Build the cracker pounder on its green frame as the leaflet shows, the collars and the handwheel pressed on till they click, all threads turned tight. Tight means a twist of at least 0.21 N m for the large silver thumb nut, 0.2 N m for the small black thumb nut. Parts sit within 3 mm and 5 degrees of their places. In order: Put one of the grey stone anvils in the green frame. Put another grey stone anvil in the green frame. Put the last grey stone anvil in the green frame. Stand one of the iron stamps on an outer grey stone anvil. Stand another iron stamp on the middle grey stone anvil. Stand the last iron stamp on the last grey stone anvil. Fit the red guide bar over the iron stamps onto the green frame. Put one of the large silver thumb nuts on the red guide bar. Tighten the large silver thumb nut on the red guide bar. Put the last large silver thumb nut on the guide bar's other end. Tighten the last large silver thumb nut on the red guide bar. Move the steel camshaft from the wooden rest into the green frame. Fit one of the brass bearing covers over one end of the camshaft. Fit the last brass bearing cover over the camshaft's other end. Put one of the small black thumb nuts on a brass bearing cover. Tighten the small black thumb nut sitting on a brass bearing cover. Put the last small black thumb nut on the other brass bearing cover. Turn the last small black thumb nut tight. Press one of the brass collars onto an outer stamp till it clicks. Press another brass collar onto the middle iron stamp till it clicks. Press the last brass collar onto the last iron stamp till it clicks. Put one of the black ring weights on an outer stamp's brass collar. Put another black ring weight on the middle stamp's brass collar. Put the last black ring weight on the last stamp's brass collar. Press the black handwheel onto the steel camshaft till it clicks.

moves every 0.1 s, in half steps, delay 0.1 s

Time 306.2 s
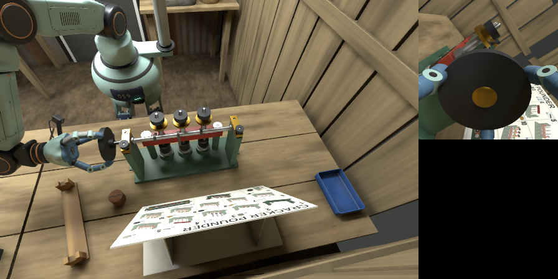C555 R428624329598501519517458411087t500445647i543525646m456524647e385555368

R510500502
R512500501
R512500501
R510500502
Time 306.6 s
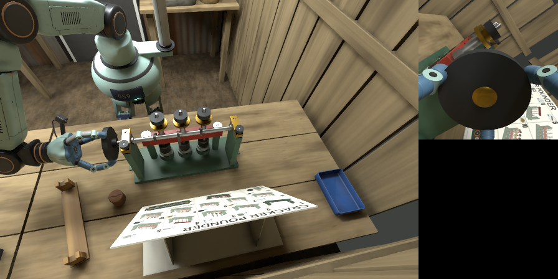C555 R430624330598501519517458411087t500445647i544524646m456524647e387554368

R510500502
R510500502t500530495i466476488m535477488
R510500502
R512500503
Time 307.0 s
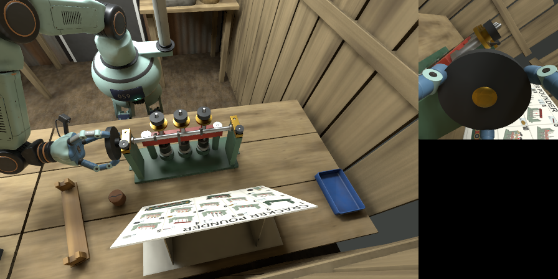C555 R432624330598501519517458411087t500445647i544524646m456524647e388554368

R517500503
R520500504497500499500
R518500505488500497500
R515500504476500496500t500530495i464480488m537481488
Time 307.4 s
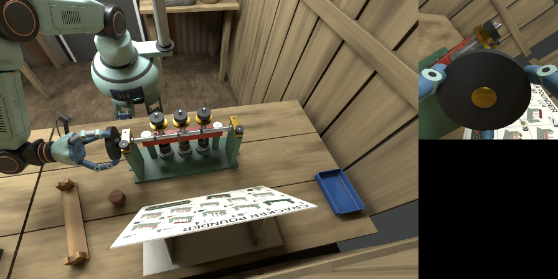C555 R432624330598500519517458411087t500444646i543524646m456523646e388554368

R515500504469500495500i464481489
R515500504468500493500m536481489
R515500504468500493500t500529496i465480489
R515500504468500493500
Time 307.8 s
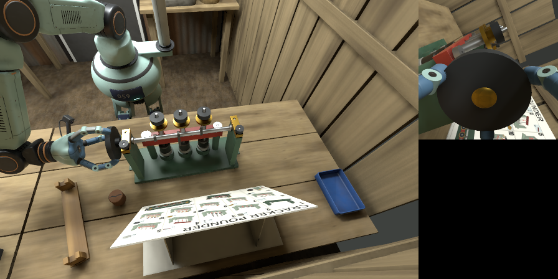C555 R432624330598500519515440422087t500445646i543525646m456524646e388554368

R515500504466500494500
R515500504468500493500
R515502504468500493500
R517502503468500493500
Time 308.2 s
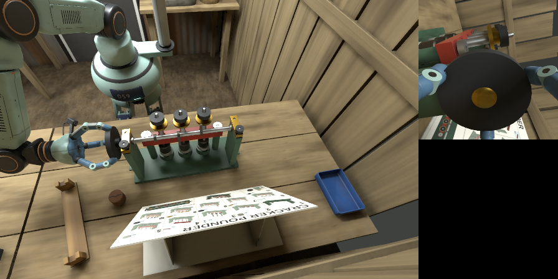C555 R432623330598500519512422438087t500445646i543525646m456524646e388553368

R517500503466500494500
R515500504471500494500
R515502504480500496500
hold
